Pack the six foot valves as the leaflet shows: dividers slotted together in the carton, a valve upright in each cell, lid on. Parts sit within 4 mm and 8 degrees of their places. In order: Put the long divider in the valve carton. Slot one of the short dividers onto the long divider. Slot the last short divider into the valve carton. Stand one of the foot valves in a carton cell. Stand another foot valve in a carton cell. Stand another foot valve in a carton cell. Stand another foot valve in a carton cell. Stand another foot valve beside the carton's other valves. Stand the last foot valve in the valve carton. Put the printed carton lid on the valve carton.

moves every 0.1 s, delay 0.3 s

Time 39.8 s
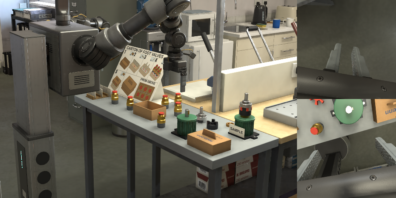C516 R528632735500600500555500416110e521531681 L424663954500600500401500490022e397583901

L502498489500516500500e478487505
L503498482500525500500e473483504
L503498476500531500500e473487503
L505497474500535500500e476491502
L506497474500536500500e480491501
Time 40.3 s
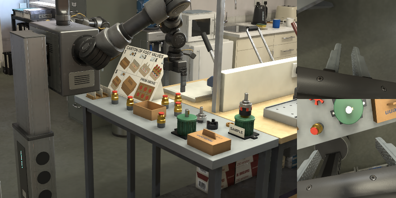C516 R528632735500600500555500416110e521531681 L425663952500600500400500501022e393581901

L506497474500537500500
L505498474499536500500
L505497473499536500500
L504497473499536500500
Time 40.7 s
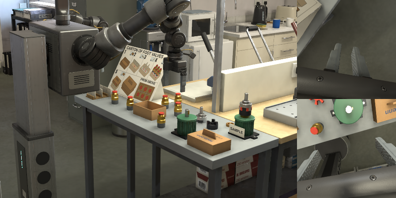C516 R528632735500600500555500416110e521531681 L427662941500600501412499547022e383576902

L505497473499536500500
L505498474500536500500e495493499
L505498474500536500500e496493499
L505498474499536500500e498494499
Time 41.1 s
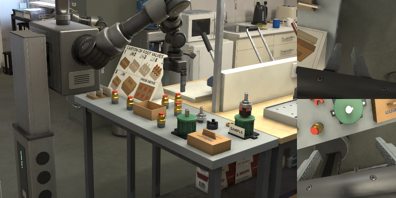C516 R528632735500600500555500416110e521531681 L429661930500600500448500585022e378574902

L505497474499536500500e499494499
L505498473500536500500e500494499
L505499474500536500500e501495499
L505500473499536500500e503496499
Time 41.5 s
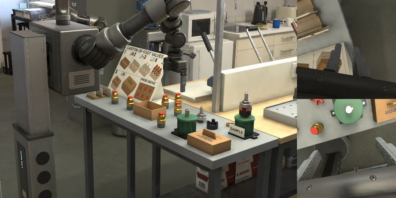C516 R528632735500600500555500416110e521531681 L431660919500600500498500600022e376571902

L505501473499536500500e503501500
L505503475500534500500e505501500
L504508481500526500500
L503511487500518500500
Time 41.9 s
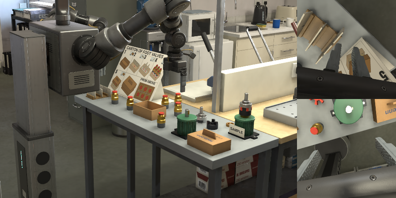C516 R528632735500600500555500416110e521531681 L433660908500600500549500587022e376569902

L501508494500509500500
hold
hold
L500499500
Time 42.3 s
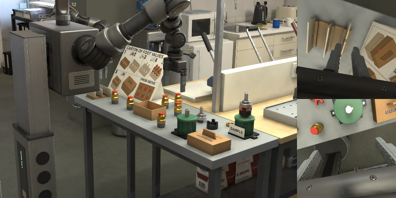C516 R528632735500600500555500416110e521531681 L434663900500600500579500562022e379570902

hold
hold
L503508496
L506516491
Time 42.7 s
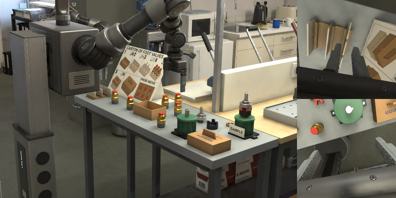C516 R528632735500600500555500416110e521531681 L434663899500600500580500560022e379570902

L507523490
L506524492
L504523496
L501519499
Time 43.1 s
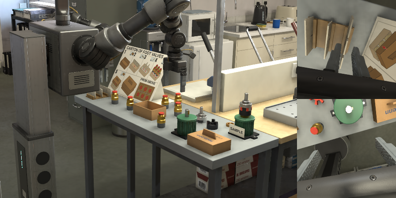C516 R528632735500600500555500416110e521531681 L436668897500600500580500560022e381572902

L499512500
hold
hold
hold
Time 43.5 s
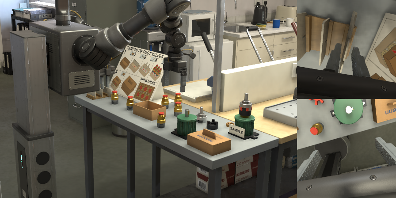C516 R528632735500600500555500416110e521531681 L437677896500600500580500560022e385577902

hold
hold
L500500500500500500478
hold
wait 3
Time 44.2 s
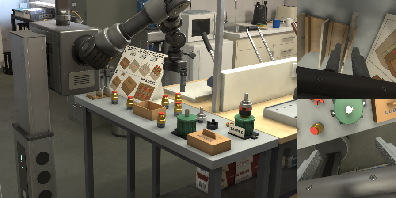C516 R528632735500600500555500416110e521531681 L437677896500600500580500560022e385578902

hold
hold
hold
L500489500
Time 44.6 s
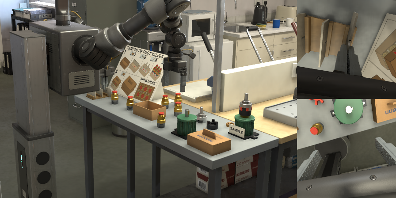C516 R528632735500600500555500416110e521531681 L437677896500600500580500560002e385578902

L501477499
L504464493e497479498
L509458486e504474496
L518462475e517476494
L526473465e529482493
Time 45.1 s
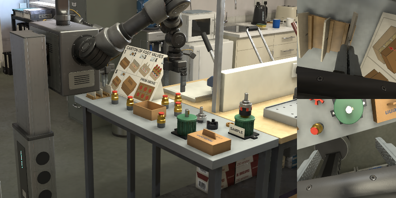C516 R528632735500600500555500416110e521531681 L438671895500600500580500560002e384575902

L531485458499499501500e539487491
L533493456e543491489
L532499455e545496487
L533500455e547497484
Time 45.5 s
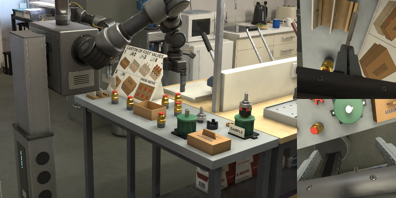C516 R527632735500600500555500416110e521531681 L446657884500600501580500560002e390566900

L532501455500499499500
L533500455
L533500456500499500500
L533501455
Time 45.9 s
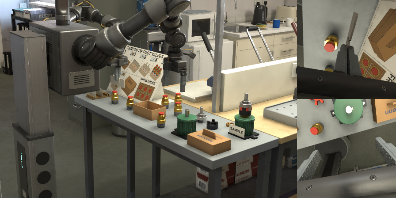C516 R528632735500600500555500416110e521531681 L459656865499600500579500561002e409563894

L533501455499499500500e543499470
L532501455
L532500456500499499500
L532500456
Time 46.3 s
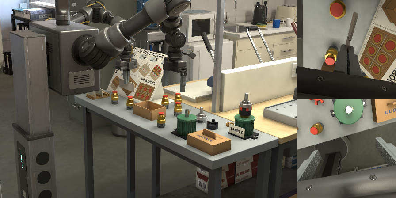C516 R528632735500600500555500416110e521531681 L473657846499600500578500562002e428564884

L533500456
L533501455500499500500e533502458
L532503456e530503457
L531505458e527505457
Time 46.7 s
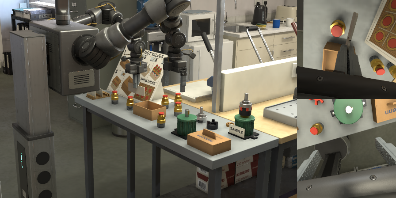C516 R528632735500600500555500416110e521531681 L486657827500600500578500563002e445564869

L523508467
L515510479
L507509491
L502506498
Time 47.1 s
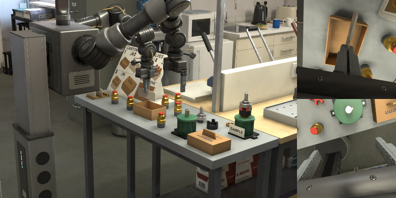C516 R528632735500600500555500416110e521531681 L499658809499600500577501564002e458566851

hold
hold
L500500500500499500500
hold
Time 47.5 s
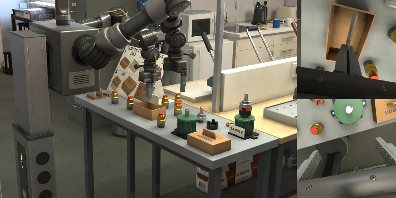C516 R528632735500600500555500416110e521531681 L502662806500600500577500564002e461569845

hold
L499504501
L499509501
L499512501
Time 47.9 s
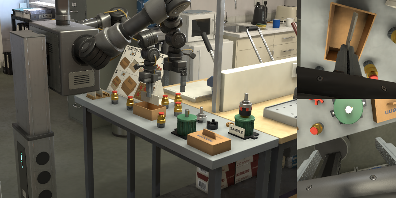C516 R528632735500600500555500416110e521531681 L502662805500600500577500564002e461569845

L500512500
L500513500
L500514500
L499514500
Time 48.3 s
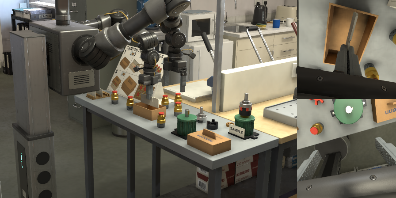C516 R528632735500600500555500416110e521531681 L501665806499600500577500564002e461572845

L500514500
L500515500
L500515500
L500512500
